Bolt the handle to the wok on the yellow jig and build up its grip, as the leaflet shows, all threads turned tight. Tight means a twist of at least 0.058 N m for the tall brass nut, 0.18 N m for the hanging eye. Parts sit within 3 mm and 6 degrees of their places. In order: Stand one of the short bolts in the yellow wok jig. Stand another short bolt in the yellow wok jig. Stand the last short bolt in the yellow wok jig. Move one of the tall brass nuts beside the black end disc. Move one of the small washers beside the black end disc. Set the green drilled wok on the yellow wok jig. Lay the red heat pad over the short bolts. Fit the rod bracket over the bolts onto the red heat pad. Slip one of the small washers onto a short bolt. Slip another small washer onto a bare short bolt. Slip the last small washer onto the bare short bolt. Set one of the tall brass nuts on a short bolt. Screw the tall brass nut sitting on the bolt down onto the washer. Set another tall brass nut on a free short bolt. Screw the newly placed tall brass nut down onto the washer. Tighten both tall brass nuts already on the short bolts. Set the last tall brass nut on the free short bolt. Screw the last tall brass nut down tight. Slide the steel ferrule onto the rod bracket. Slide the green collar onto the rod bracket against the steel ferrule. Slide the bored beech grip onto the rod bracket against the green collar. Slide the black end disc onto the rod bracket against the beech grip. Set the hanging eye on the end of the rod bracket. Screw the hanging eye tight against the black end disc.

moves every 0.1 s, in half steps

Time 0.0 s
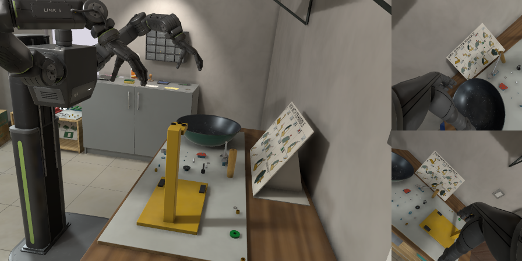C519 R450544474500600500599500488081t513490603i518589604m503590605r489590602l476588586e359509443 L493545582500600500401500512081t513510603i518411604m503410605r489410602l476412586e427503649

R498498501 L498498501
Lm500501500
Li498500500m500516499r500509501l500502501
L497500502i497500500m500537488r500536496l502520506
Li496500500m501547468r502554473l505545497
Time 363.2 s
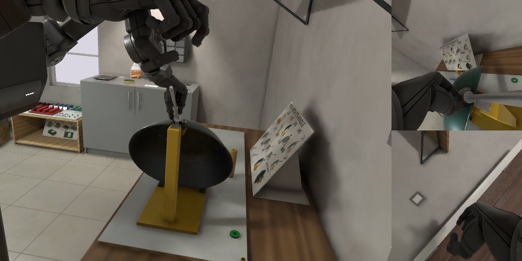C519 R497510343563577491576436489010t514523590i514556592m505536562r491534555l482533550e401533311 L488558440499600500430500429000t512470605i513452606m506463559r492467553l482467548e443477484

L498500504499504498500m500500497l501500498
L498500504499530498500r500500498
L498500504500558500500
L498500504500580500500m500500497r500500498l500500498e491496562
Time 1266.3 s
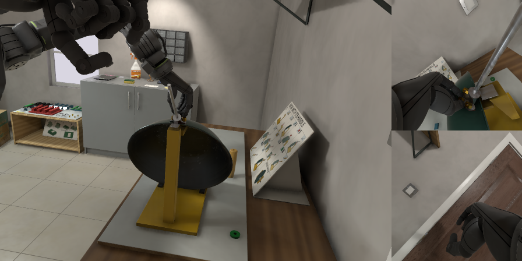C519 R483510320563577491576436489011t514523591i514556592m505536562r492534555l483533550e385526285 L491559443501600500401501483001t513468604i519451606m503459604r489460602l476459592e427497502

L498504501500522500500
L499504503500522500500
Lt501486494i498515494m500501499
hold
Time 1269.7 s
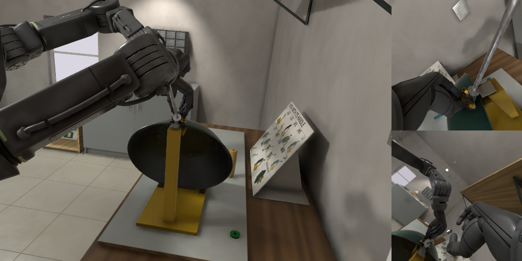C519 R486531406511570570512429570011t514523591i514556592m505536562r492534555l483533550e422545325 L491559443501600500400501494001t511469604i517451606m503459603r489460602l476459592e426498504

R498500504
hold
Lt504488497i500514495
hold
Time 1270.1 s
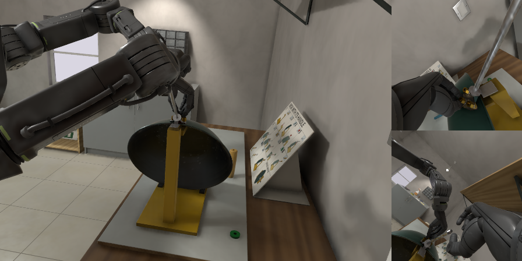C519 R486531407511571570511429570011t514523591i514556592m505536562r492534555l483533550e422544325 L492559444501600500400501494000t509466603i517453606m503458604r489460602l476459592e425498504

hold
Li499514494m501503499r500502500l500502500
L495504496
Lt504488495i499515494m500504499
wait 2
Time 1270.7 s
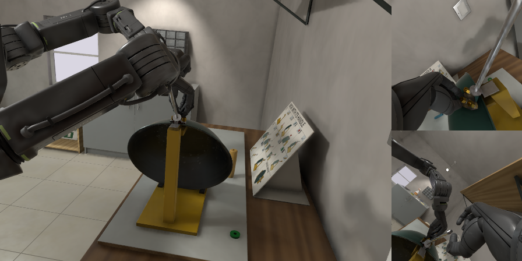C519 R486531407511571570512429570011t514523591i514556592m505536562r492534555l483533550e422544325 L492559444501600500400501493000t510465603i520454606m503458604r489462602l476460592e425498504

hold
Lt505487494i496512495
hold
hold
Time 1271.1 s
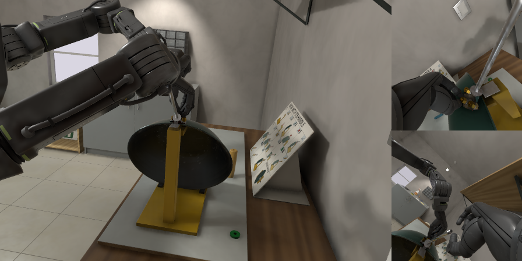C519 R486531407511571570512429570011t514523591i514556592m505536562r492534555l483533550e422544325 L492559444501600500400501493000t509462602i519454606m503457605r489462602l476460592e425498504

R496498493
R494496492
hold
hold
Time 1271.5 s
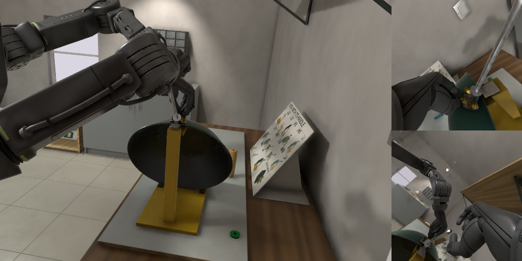C519 R486530406511571570512429570011t514523591i514556592m505536562r492534555l483533550e422544324 L492559444501600500400501494000t510460601i519455606m502457605r489462602l476460592e425498504

hold
R496510508
R498522518501498497500
R499528527
R500526529
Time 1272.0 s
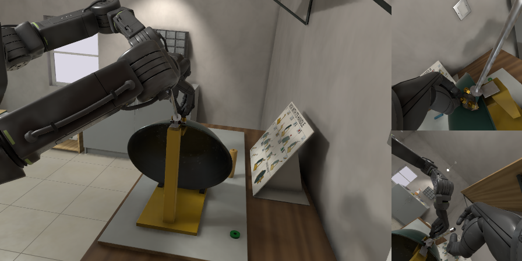C519 R486533409511571570510429570011t514523591i514556592m505536562r492534555l483533550e422546326 L492559444501600500400501493000t510459601i519455606m502456605r489462602l476460592e425498504

R498518518
hold
R496502501
R496498498
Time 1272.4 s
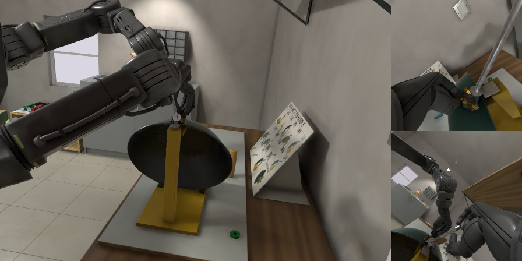C519 R487536412511571570510429570011t514523591i514556592m505536562r492534555l483533550e423548328 L492559444501600500400501493000t510459601i519455606m502456605r489462602l476460592e425498504

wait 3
Rt500501500i500497500
Rt500503500i500495500
Ri500495500
Rt500503500i501494500
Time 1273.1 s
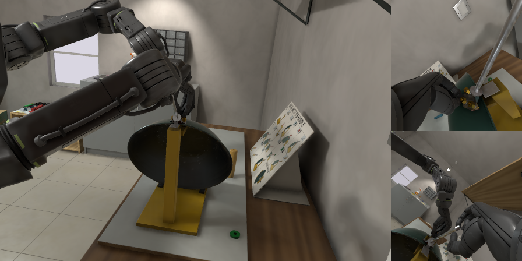C519 R487536412511571570510429570007t514525591i515552592m505536562r492534555l483533550e423547328 L492559444501600500400501493000t510459601i519455606m502456605r489462602l476460592e425498504

Rt500503500i501494500
Ri501494500
Rt500503499i500498499
Rt500503500i500500499
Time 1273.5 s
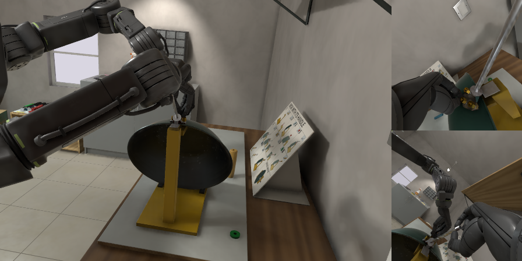C519 R487536412511571570510429570002t514528591i515548593m505536562r492534555l483533550e423547328 L492559444501600500400501493000t510459601i519455606m502456605r489462602l476460592e425498504

Rt500504500
Rt500504500
Rt500504500
Rt500501499i500497499l500500499
Rt501503497i501494497m500500498r500500498l500500498
Rt501505496i501492496m500500497
Rr500500497l500500498
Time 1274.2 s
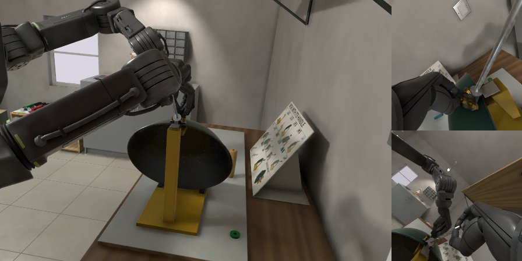C519 R487536412511571570510429570000t515531590i515548592m505536560r492533554l482533549e423547328 L492559444501600500400501494000t510459601i519455606m502456605r489462602l476460592e425498504

Rt500506497m500500497l501500498
Rm500500497r499500497l501500498
hold
Rt501506497m499500497r500500498l500500498
hold
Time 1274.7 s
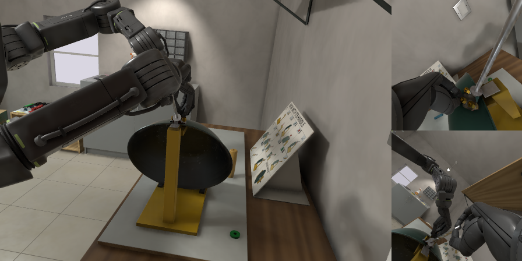C519 R487536412511571570510429570000t515531590i515547592m506537557r492533551l482533546e423547328 L492559444501600500400501493000t510459601i519455606m502456605r489462602l476460592e425498504

Rm499500497r500500498l500500498
R495500496
R496502493
R496504493m500501498r499501499l501501498
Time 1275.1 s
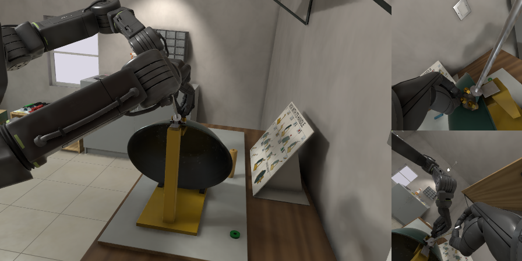C519 R487536412511571570510429570000t515532590i515548592m505537554r492533549l481534545e423548328 L492559444501600500400501493000t510459601i519455606m502456605r489462602l476460592e425498504

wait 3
Rr500501499l500501500
hold
hold
R495502496
R496504493t500505498r500501500
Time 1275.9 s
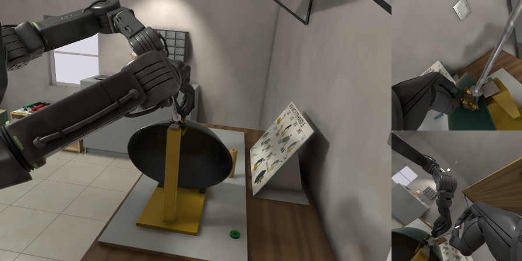C519 R487536412511570570510429570000t515532590i515548592m505538553r491534547l481535543e422548328 L492559444501600500400501493000t510459601i519455606m502456605r489462602l476460592e425498504

hold
R497504495
hold
hold
Ri502492496r500501499
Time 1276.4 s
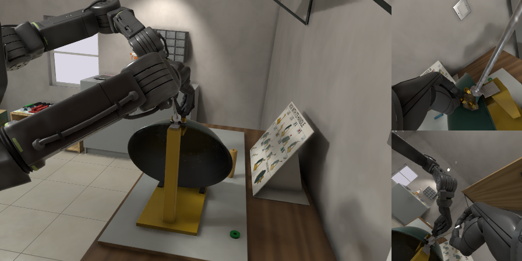C519 R487537411511570570510429570000t515532590i515548592m505538553r492535548l481535543e422548328 L492559444501600500400501493000t510459601i519455606m502456605r489462602l476460592e425498504

hold
hold
R495502496
R495504496
hold
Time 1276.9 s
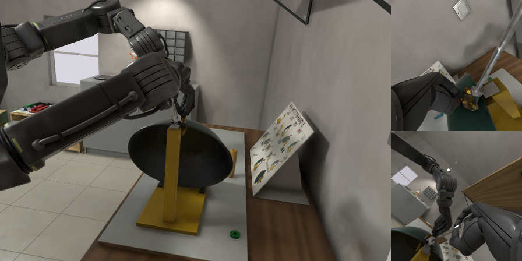C519 R487537411511570570510429570000t515532590i517548592m505538553r492536547l481535543e422548328 L492559444501600500400501493000t510459601i519455606m502456605r489462602l476460592e425498504

R496504498
hold
R496502498
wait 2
L494500494
L495496496
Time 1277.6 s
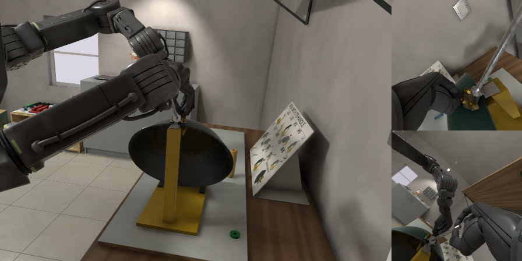C519 R487537411511570570510429570000t515532590i517548592m505538553r492536547l481535543e422549328 L492559444501600500400501493000t511459601i519455606m502456605r489462602l476460592e425498504

L495492496
L495488496t503495498
L494482494t502497499i498510496
L494478494
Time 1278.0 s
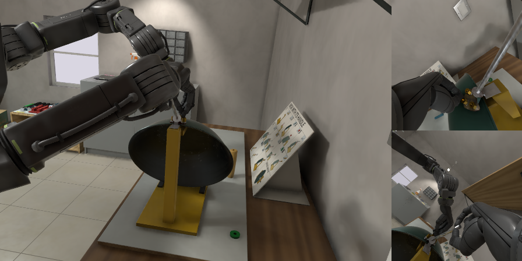C519 R487538411511570570510429570000t514533590i517548592m505538553r492536547l482535543e422549328 L492558444501600500400501494000t512455599i519455606m503459604r489462602l476460592e425498504

hold
L493490497t502498500i499510496
Lt503497499r500496500l500496500
Lt503496498i499510496
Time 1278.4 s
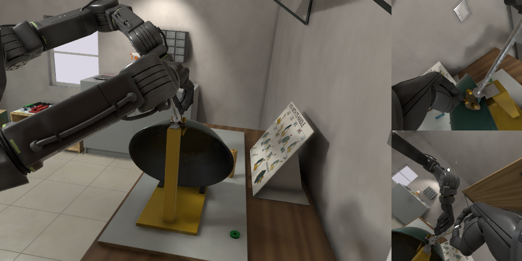C519 R486537411511570570510429570000t514533590i517548592m505538553r492536547l482535543e422549328 L491556444501600500400501494000t512456600i518457605m503459604r489462602l476460592e425498504

R499500498t502504498i501491495 Lt503495498i499510496m501504499r500496500
hold
Lt502496497
Li498509497m501504498
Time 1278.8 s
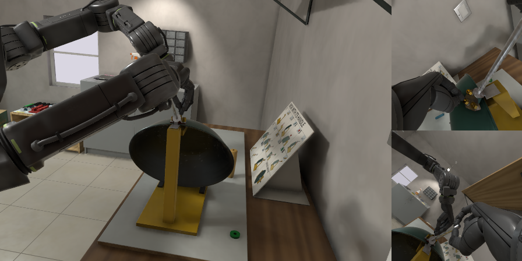C519 R487537411511570570510429570000t515532590i518548592m505538553r492536547l482535543e422549328 L492556444501600500400501494000t512456600i519458605m503459605r489458602l476457592e425498504

hold
Lt501496497i499508497
Lt500498498i499505498m500501498r500499500l500498500
Lt499507501i500498501m500495500r500495500l500495500
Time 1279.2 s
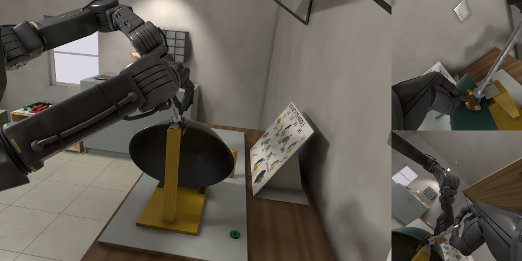C519 R487537411511570570510429570000t516532590i518548592m505538553r492536547l482535543e422549328 L492556444501600500400501494000t512457599i520460605m503460604r489458602l476456592e425498504

Lt498516503i500489502m500490501r500492500l500491500
Lt498518504i501488502m500490501r500492500
Li501489502m500491501r500494500l500494500
Li500495500
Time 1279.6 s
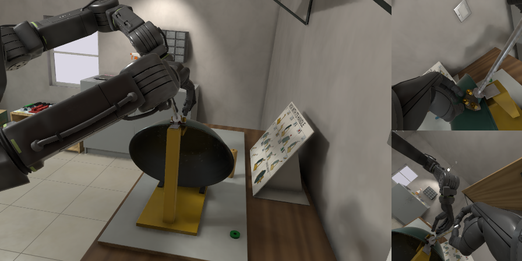C519 R487537411511570570510429570000t516532590i518548592m505538553r492536547l482535543e422549328 L492556444501600500400501494013t510474602i521446608m503449605r489449602l476447592e425498504

Lt501502501i499499499
Lt501500501i498501499
Li498501499
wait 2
Lt501499501i499501499
hold
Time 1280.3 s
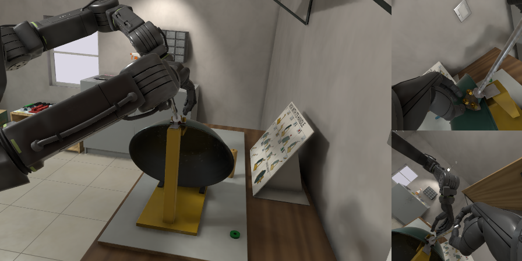C519 R487537411511570570510429570000t516532590i518548592m505538553r492536547l482535543e422549328 L492556444501600500400501494014t511474604i518448606m503448605r489448602l476446592e425498504

hold
Lt501499500
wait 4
L498498497
L497498495
hold
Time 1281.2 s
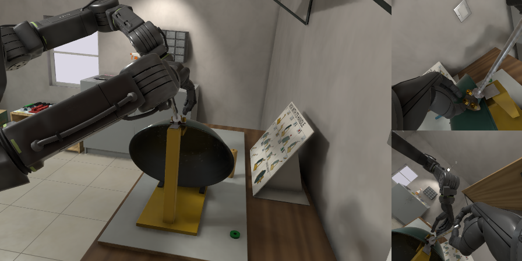C519 R487537411511570570510429570000t515532590i518548592m505538553r492536547l482535543e422549328 L492556444501600500400501494012t513473604i518449605m503448605r489448602l476446592e425497504

hold
hold
Rt502504498 L497500495500474500500
L496502493500450500500
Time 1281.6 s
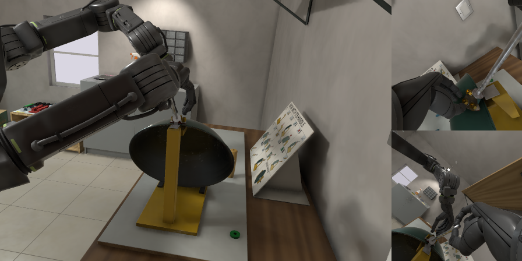C519 R486537411511570570510429570000t516532590i518548592m505538553r492536547l482535543e422549328 L491556443500600500401500487012t513473604i518449605m503448605r489448602l476446592e425497503

L497506492500452500500
L498508494
L498510497
L497510499
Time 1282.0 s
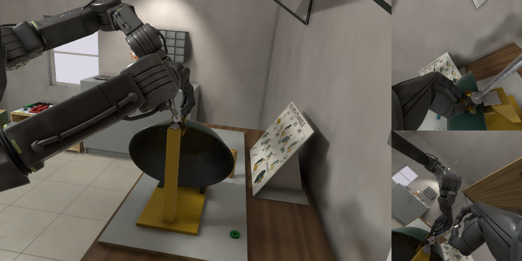C519 R487537411511570570510429570000t516532590i518548592m505538553r492536547l482535543e422549328 L492557443500600500405500470012t513473604i518449605m503448605r489448602l476446592e428496499

L494508499
L496506498
hold
L499502498
